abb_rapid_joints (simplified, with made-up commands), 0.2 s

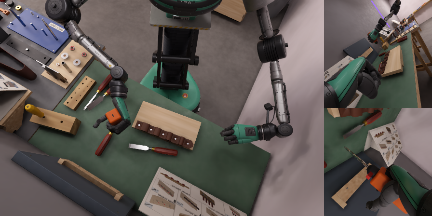R joints 48 60 -66 113 -12 -48 -11, 591 -251 1043, 82 -56 -14, 53 82 -23, 22, tips 18 -7 123, 18 32 98, 5 28 85, -8 25 83, -19 28 89. L joints 45 33 -29 51 110 -86 -94, 535 208 928, 4 -50 -87, -6 86 -50, 0, tips 21 -44 81, 18 -48 124, 6 -44 74, -10 -40 66, -22 -39 60. Torso joints 342. Base. Camera 718 -75 1732, -33 2 -94, -6 100 4
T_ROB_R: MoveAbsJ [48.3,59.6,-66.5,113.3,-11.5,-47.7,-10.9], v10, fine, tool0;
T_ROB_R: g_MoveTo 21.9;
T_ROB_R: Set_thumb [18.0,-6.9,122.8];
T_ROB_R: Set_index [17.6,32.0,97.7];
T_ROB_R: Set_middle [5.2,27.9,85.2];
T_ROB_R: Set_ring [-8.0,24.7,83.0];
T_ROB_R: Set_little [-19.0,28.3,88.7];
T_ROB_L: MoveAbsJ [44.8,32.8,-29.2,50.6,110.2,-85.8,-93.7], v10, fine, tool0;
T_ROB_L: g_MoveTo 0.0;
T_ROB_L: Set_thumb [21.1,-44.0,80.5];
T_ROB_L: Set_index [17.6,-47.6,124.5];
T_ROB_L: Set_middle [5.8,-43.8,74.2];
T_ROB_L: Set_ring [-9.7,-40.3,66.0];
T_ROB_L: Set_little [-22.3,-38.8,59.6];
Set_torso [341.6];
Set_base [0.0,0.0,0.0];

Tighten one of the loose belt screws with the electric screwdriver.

T_ROB_R: MoveAbsJ [49.2,50.5,-67.4,111.5,-12.3,-53.9,-13.7], v300, fine, tool0;
T_ROB_R: g_MoveTo 8.3;
T_ROB_R: Set_thumb [15.7,1.0,124.3];
T_ROB_R: Set_index [14.8,25.0,88.7];
T_ROB_R: Set_middle [5.5,25.2,74.2];
T_ROB_R: Set_ring [-7.4,20.8,72.5];
T_ROB_R: Set_little [-15.5,24.4,83.2];
T_ROB_L: Set_thumb [21.1,-44.1,80.6];
T_ROB_L: Set_index [16.8,-47.9,124.3];
T_ROB_L: Set_ring [-9.5,-40.0,66.3];
T_ROB_L: Set_little [-22.2,-39.0,60.0];
